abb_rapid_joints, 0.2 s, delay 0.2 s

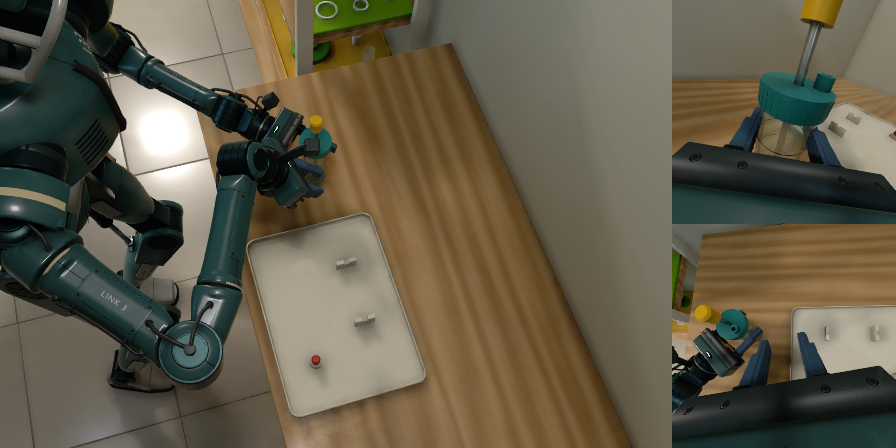R joints 81 38 -83 121 -123 74 57, 469 -50 216, 50 28 -82, 48 -88 -2, 36. L joints -2 19 -30 106 -18 -12 -146, 499 70 90, 89 -44 -9, -45 -90 0, 53. Torso joints 443. Base. Camera 453 -699 1404, 5 43 -90, 100 -2 4
T_ROB_R: MoveAbsJ [81.3,37.7,-82.8,120.5,-123.3,74.0,56.8], vmax, fine, tool0;
T_ROB_R: g_MoveTo 35.9;
T_ROB_L: MoveAbsJ [-1.8,19.1,-29.8,106.4,-18.0,-11.8,-146.2], vmax, fine, tool0;
T_ROB_L: g_MoveTo 52.7;
Set_torso [443.0];
Set_base [0.0,0.0,0.0];

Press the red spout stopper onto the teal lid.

T_ROB_R: MoveAbsJ [77.6,49.2,-84.8,124.7,-129.7,76.3,67.7], vmax, fine, tool0;
T_ROB_L: MoveAbsJ [-1.6,19.3,-29.9,106.6,-17.8,-12.2,-146.1], vmax, fine, tool0;
T_ROB_L: g_MoveTo 43.3;
Set_torso [440.7];
Set_base [-0.1,-0.1,0.0];
